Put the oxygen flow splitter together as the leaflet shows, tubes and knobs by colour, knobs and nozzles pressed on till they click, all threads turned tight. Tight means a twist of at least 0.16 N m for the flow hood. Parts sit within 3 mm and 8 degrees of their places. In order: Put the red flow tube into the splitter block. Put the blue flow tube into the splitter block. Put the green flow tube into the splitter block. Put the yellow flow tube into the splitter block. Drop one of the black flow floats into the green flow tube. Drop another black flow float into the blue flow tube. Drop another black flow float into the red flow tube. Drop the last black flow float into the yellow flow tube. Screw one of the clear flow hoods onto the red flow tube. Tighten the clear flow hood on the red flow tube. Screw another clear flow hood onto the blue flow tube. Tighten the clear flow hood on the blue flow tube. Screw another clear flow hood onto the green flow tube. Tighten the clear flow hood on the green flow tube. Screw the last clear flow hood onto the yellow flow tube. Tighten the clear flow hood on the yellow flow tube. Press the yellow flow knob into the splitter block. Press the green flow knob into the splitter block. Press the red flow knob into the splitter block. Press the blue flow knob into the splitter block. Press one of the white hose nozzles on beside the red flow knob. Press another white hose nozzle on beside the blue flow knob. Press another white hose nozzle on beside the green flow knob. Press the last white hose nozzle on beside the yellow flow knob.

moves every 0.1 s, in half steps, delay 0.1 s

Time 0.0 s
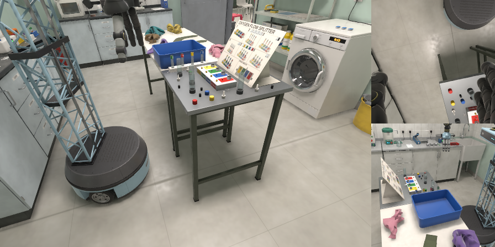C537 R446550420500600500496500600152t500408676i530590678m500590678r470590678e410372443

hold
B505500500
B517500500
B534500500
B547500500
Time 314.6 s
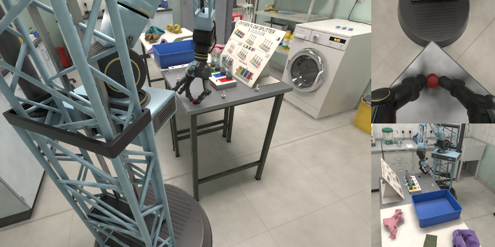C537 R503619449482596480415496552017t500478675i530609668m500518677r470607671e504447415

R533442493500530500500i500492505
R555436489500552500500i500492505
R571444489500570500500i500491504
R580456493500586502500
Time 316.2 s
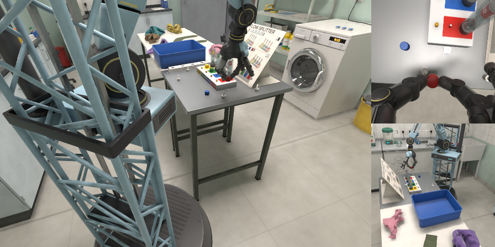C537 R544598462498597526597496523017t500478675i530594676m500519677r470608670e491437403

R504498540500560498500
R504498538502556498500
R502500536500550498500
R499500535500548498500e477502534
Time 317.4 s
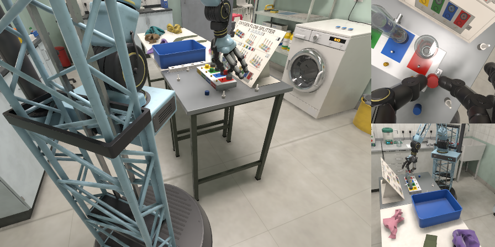C537 R544600486522597513565495424017t500478675i530594676m500518677r470608670e474442431

R488526540500540500500e473528561
R491532530500528498500e484528553
R494530515500514498500e494522537
R497520507
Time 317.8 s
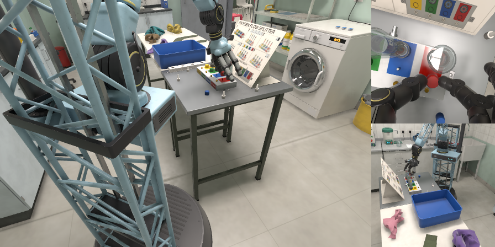C537 R542606493525597507547494412017t500478675i530594676m500518677r470608670e471447441

R500508500
hold
hold
hold
R500502500
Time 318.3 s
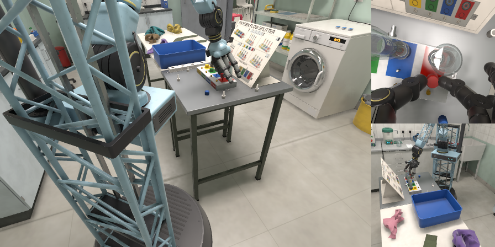C537 R542607493525597507548494412017t500478675i530594676m500518677r470608670e471448442

R500506500
R500510500
R500510500
R500510500
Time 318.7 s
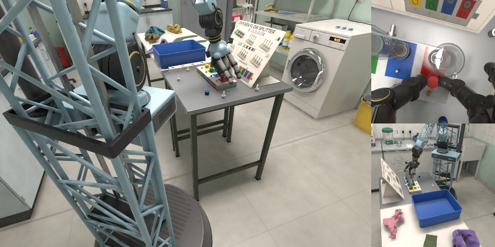C537 R542609493525597507548494412017t500478675i530594676m500518677r470608670e471449443

R500512500
R500512498
R500512498
R500512500
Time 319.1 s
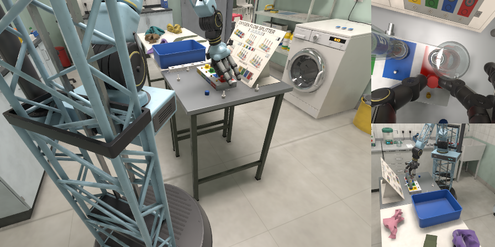C537 R542611493525597507548494412017t500478675i530594676m500518677r470608670e472450445

R500512500
R500512500
R498516500
R498520500
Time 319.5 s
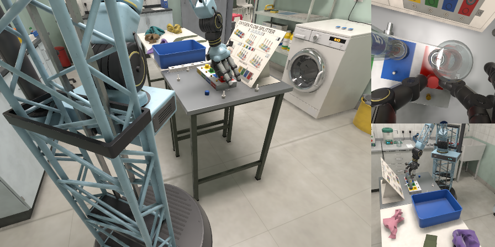C537 R542612493525596508548494412017t500479675i530594676m500519677r470608670e473451446

R498522498
R500524498
R500530498
R500502500500500500500
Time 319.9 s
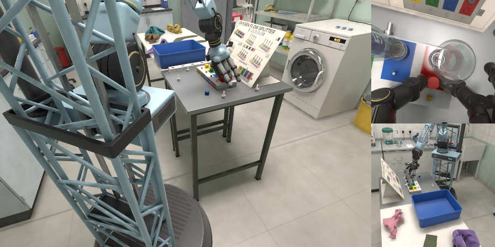C537 R542613493526596508548495412016t500480674i530594676m500520677r470608670e473451446

hold
hold
hold
hold
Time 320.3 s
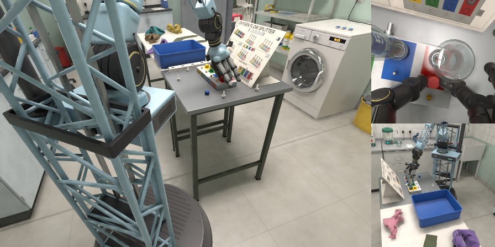C537 R542612493526596508548495412017t500479674i530594676m500519677r470608670e472451446

hold
R500502498498500502500
R500500498
hold
hold
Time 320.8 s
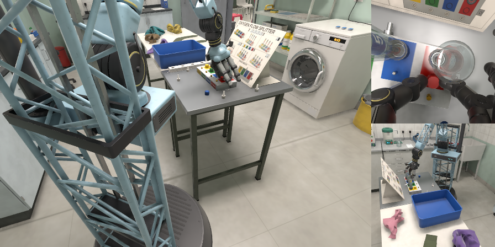C537 R542612493525597507548495412018t500478675i530594676m500520678r470608670e473451446

Rt500511496m500482493
R500504498t500501500m500499500
Rt500499500m500501500
hold
Rt500499500
R500500500m500501500
R500488500t500495500i500502499m500505500r500501499
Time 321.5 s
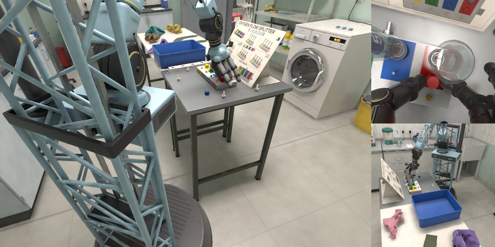C537 R542612493525597507548495412021t500476675i530594676m500521678r470608670e473451446

R498472498t500492500i500515492m500508500r500509494
R488448490497506507500t500492501i500517491m500506500r500509493
R476436478492510515500t500496501i500516490r500511491
R461444458486518527500t500499501i500515490r500510492
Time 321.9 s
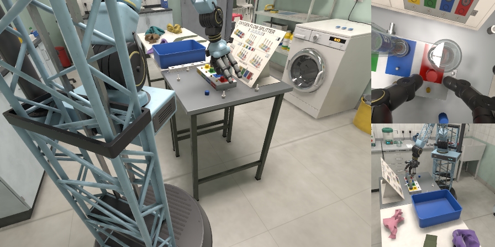C537 R539604491521598505545495411035t500469675i530610668m500528678r470616664e470446440

R444466440482524537500i500512491
R437492433483528545500i500510492r500505496
R437510433483528547500
R444534440487526545500
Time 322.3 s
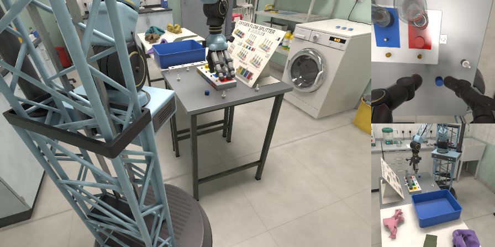C537 R525601476490599491527494404035t500469676i530624658m500528678r470624657e474444434

R454552453490520536500
R473554470496512523500
R488544486
R497526496
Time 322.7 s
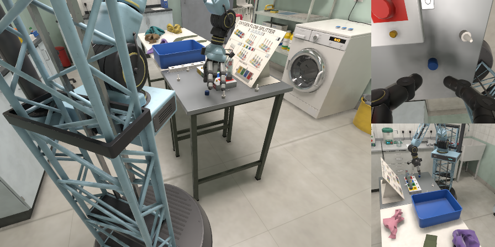C537 R520610471476597490521495402035t500469676i530624657m500528678r470624657e483449438

R498512500
R500504500
hold
hold
hold
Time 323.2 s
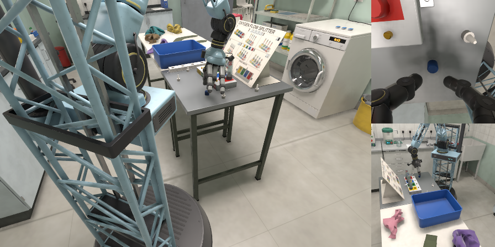C537 R520612471476596490521495402035t500469676i530624657m500528678r470624657e483450439

R500510500
R502520500498500502500
R502532500e523518517
R502536500t500502500m500499500
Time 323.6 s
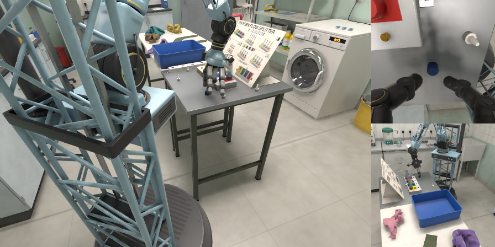C537 R520616471475596489521494402035t500469676i530624657m500528678r470624657e486452441

R500532498t500505500m500496500
R498522500t500508500m500492500
R500510500t500511500m500490500
Rt500502499m500498499
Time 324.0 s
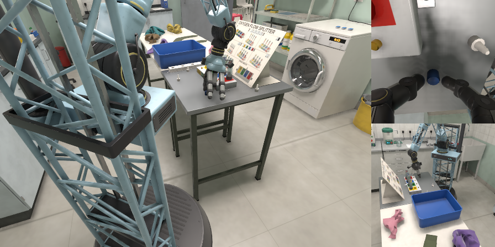C537 R520620471475596489521494402021t500477676i530624657m500521678r470624657e488455444

R500502500t500509497i500496503m500487495r500498502
Rt500516493i500493506m500475489r500494505
Rt500522490i500492506m500467484r500491508
Ri500492506m500468485r500492507
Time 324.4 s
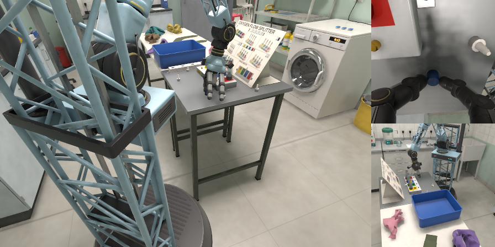C537 R520620471475596489521494402017t500479675i530617663m500519676r470618663e489455444

Rt500522491i500492506r500492506
R500492500t500521491i500492505r500492505
R500478500i500492505
R495454505500494500500i500492505r500499501
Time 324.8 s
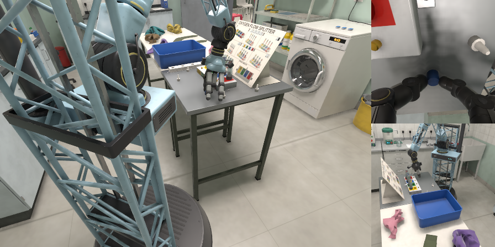C537 R520618471475596489521494402017t500479674i530608669m500519677r470605672e488454443

R484428515500480500500i500492505
R471416531500460500500i500492504
R459418547500440500500i500491504
R455432560500422500500
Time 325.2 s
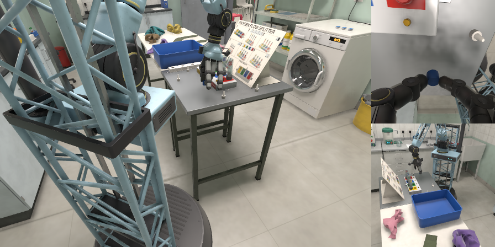C537 R514601478480596483550495414017t500479674i530597674m500519677r470607671e478446437

R456444564498408500500
R460456563498402500500
R467464560500398500500
R477470556500396500500
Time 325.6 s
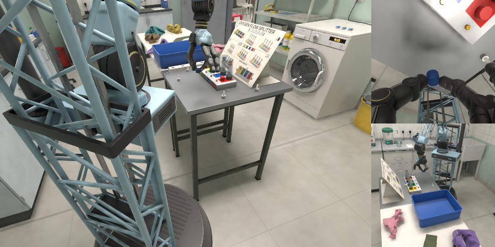C537 R508594488493596474591495458017t500479674i530595675m500519677r470607671e470444437

R484474553500394500500
R494480548500394500500
R503482544500394500500e500492488
R512484539500394500500
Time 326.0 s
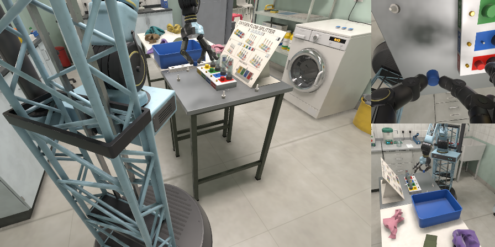C537 R507588500515596477591495541017t500479674i530595675m500519677r470607671e467443436

R522488535500394500500
R529492530500396500500
R538496524502400500500
R544500519502406500500
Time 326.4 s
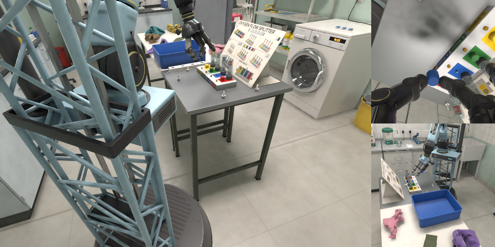C537 R514587506526596493541496591017t500479674i530595675m500519677r470607671e470441431

R549506514500412500500
R553508512500416500500
R556516507502424502500
R557522503502430502500
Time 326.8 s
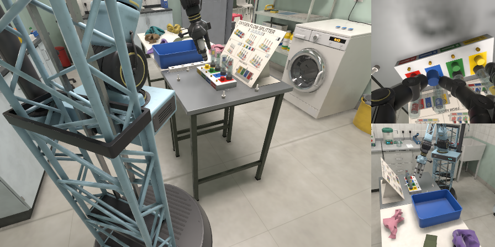C537 R524589509524597508484496599017t500479674i530595675m500519677r470607671e478441427

R557528503502434500500
R557550501502440500500
R556568497502446500500
R540572498500464502500
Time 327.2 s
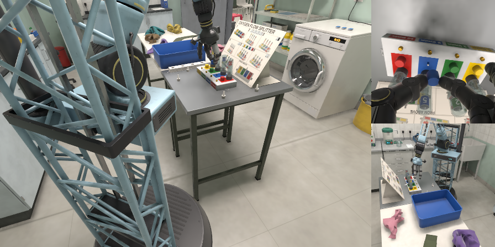C537 R534598509520597516449496586017t500479674i530595675m500519677r470607671e493445425

R520558499500484500500
R504534499502496500500
R500516498
hold
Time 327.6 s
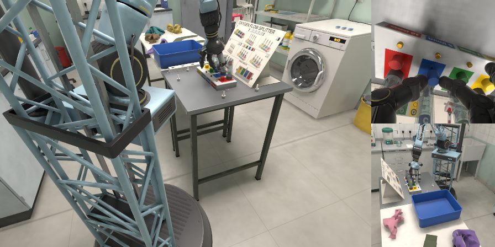C537 R536607509518597518443495582017t500479674i530595675m500519677r470607671e498449428

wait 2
R500500500
hold
R500502500
R502506500
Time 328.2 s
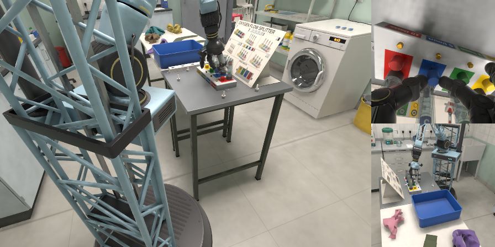C537 R536607509518597518443495582017t500479674i530595675m500519677r470607671e498449429

R502508502
R502510502
R500510500
R500512500
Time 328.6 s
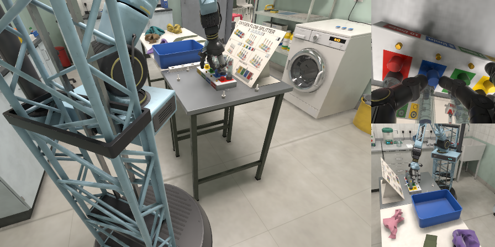C537 R537609509518597518443495582017t500479674i530595675m500519677r470607671e499451430

R500512500
R502510500
R500510500
R500512500
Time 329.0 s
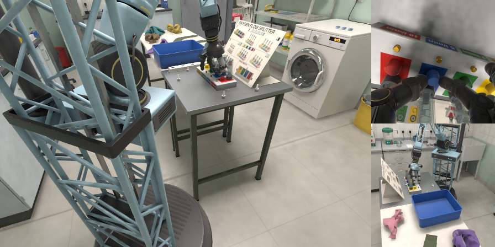C537 R537611510518597518443495582017t500479674i530595675m500519677r470607671e499452432

R500512500
R500514500
R500518500
R500520500
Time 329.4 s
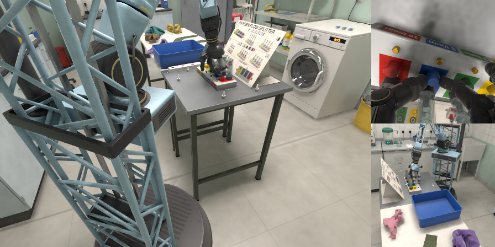C537 R537612509518596519443495582017t500480674i530595675m500520676r470607671e499452433

R500524500
R500528500
hold
R500500502
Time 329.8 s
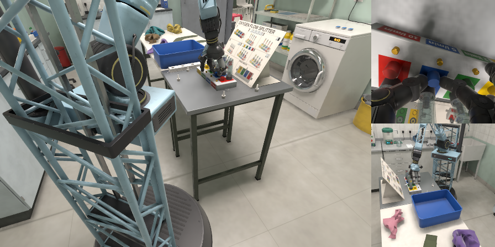C537 R537613509519596519443495582016t500480674i530595675m500520676r470607671e499452433

R500500502
hold
hold
hold
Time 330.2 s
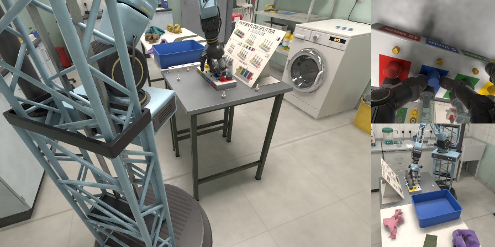C537 R537612509518597518443495582017t500479674i530595675m500520676r470607671e499452432

hold
hold
R500502502
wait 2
Rt500511496m500483494
R500504502t500501500m500499500r500501500
Rt500499500m500501500
hold
Rt500499500
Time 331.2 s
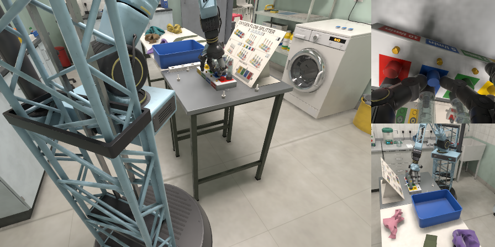C537 R537612509518597518443495582021t500477675i530595675m500522677r470607671e499452433

R500500500t500499500i500502499m500501500
R500486500t500495500m500504500r500499501
R497468496t500500501i500529482m500498500r500517487
R482446477497496505500t500510497i500523487m500483494r500511491
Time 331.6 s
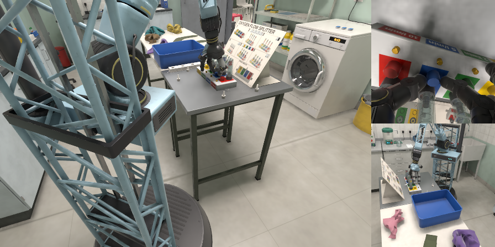C537 R537611510518597518443495582025t500475675i530598674m500524677r470608670e499451431

R466438451494490511500t500520493i500509495m500470488r500507495
R459446422488486516500t500498501i500508493m500504502r500507494e497460417
R462464403485482521500t500496503m500509505e489464431
R475482393481480523500t500492504m500515507e493474442
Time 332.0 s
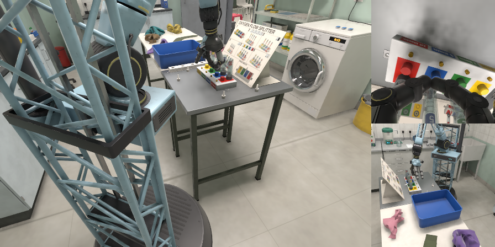C537 R530600498510598514437495578004t500483673i530619662m500511674r470621660e497443416

R494492386482480525500r500502498e511488445
R518500386480480526500e534500450
R533508389479480524500e550512459
R551524401479482520500t500499500r500502498
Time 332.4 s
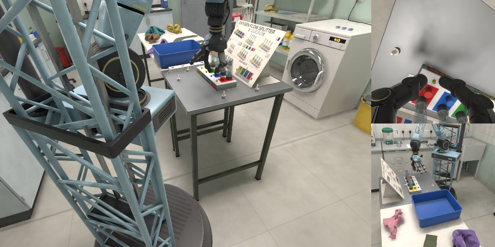C537 R530598475494600502428494569019t500478676i530625657m500521678r470623659e501441405

R557540416482484517500
R546548444486490512500
R526548472r500503497
R507534491
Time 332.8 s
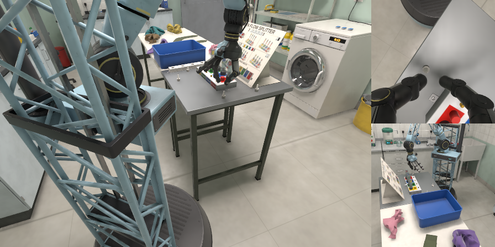C537 R539607460483598491422492562020t500477676i530625657m500521678r470622659e513448405

R502516498
R500504500
hold
hold
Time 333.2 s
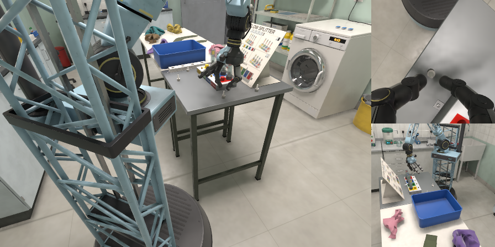C537 R539609460484598491422493562020t500477676i530625657m500521678r470622659e514449406

hold
R502510500500498500500
R502522500
R500534500
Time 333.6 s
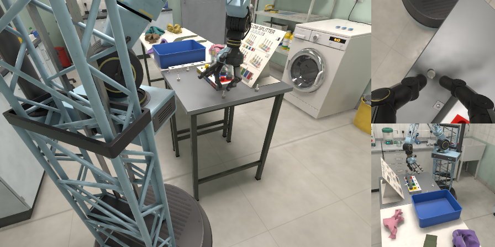C537 R540612460484598490422493562020t500477676i530625657m500521678r470622659e516450407

R500536500t500501500m500498500r500503498
R500530498t500505500m500494500
R500522500
R500510500t500505500m500494500
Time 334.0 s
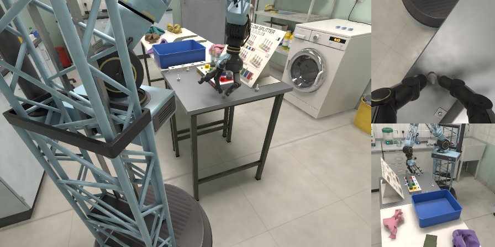C537 R540617460484598490422493562013t500480676i530625657m500516678r470624657e519454409

R500506500t500505500m500494500
R500502500t500505500m500494500
Rt500505500m500494499
Rt500503499i500499501m500494497r500499501
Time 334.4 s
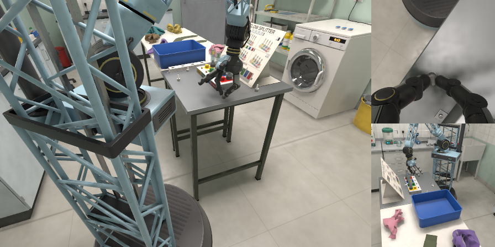C537 R540618460484598490422493562005t500484676i530625657m500512679r470624657e519454410

Rt500508496i500494505m500485493r500494505
Rt500513493i500493506m500478488r500493506
Rt500514493i500492506m500477488r500492506
R500498500t500515494i500492506m500477489r500492506
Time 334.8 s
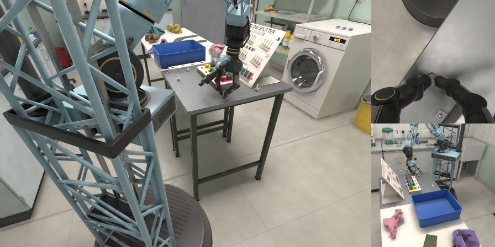C537 R539618460484598490422493562002t500485675i530618662m500511678r470618662e519454410

R500484500t500514494i500492506r500492506
R499466504500502500500i500492505r500492505
R496442523500506500500i500492505r500492505
R494428548500514500500i500492505r500492505
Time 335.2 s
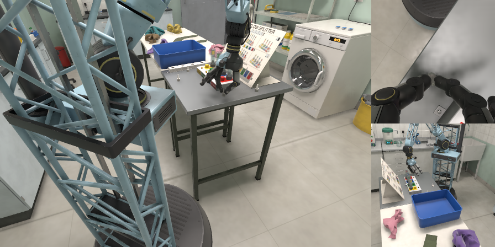C537 R539612461484598491423493563002t500485675i530608669m500511678r470608669e516451408

R488434577500522500500i500492505r500492505
R483452598498526500500i500492505r500492505
R481472608498530502500i500493503r500493504
R483488606500528502500
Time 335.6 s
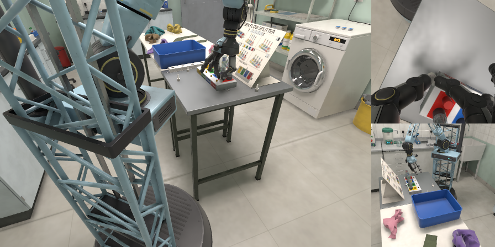C537 R536601480482598493435494576002t500485675i530599675m500511678r470599675e511450414

R488510575502522500500
R493526544502512500500i500498501
R497528517
R501516504502502500500
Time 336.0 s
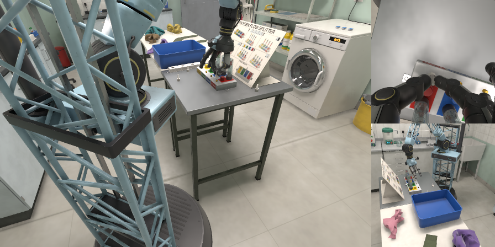C537 R534605491481598495443493582002t500485675i530596676m500511678r470597676e512454421

hold
R500500498500500500500
hold
hold
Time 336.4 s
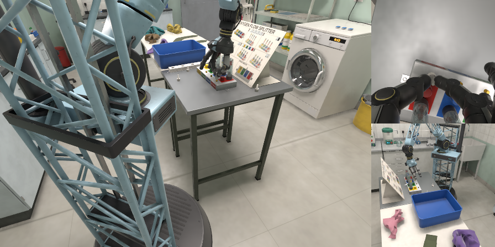C537 R534605491482598495443493582002t500485675i530595676m500511678r470597676e513454421

hold
R500502500
R502506500
R502510500
R502512500
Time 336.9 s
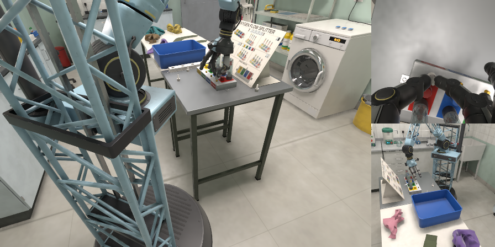C537 R535606491482598495443493582002t500485675i530595676m500511678r470597676e513455421

R500512502
R500510502
R500510500
R500514500
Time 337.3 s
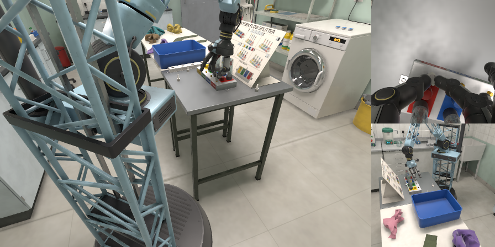C537 R535608491482598495443493582002t500485675i530595676m500511678r470597676e514456422

R498516500
R498518498
R498520498
R498524498
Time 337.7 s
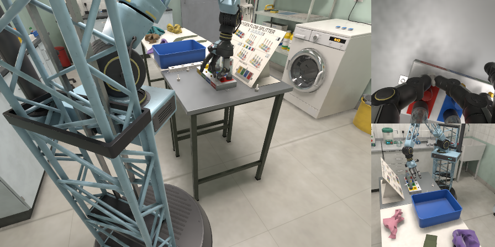C537 R535610491482598495443493582002t500485675i530595676m500511678r470597676e515456423

R500522500
R498524500
R498528500
R500502502
